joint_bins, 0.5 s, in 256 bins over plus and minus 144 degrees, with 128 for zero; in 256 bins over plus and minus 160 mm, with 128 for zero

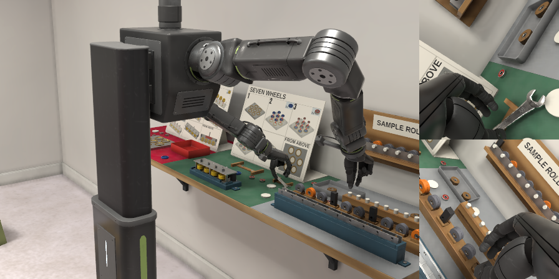R joints -19 102 -21 119 41 -16 49, 401 -380 151, 0 0 -100, 96 29 0, 16, tips 12 25 104, 20 54 105, 5 54 106, -8 33 55, -18 33 50. L joints 53 22 -98 91 1 -63 80, 513 13 39, 23 9 -97, -94 30 -19, 24, tips 13 -21 105, 20 -57 106, 5 -58 106, -8 -34 55, -18 -33 50. Torso joints 823. Base. Camera -706 -1219 640, 57 78 -27, 81 -59 1

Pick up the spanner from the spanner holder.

128 128 128 128 128 128 128 52 128 128 128 128 128 128 128 128 128 128 128 128 128 128 128 125 130 129 126 118 136 134 77 128 128 128 128 127 128 128 128 128 128 128 128 128 128 128 128 128 128 128
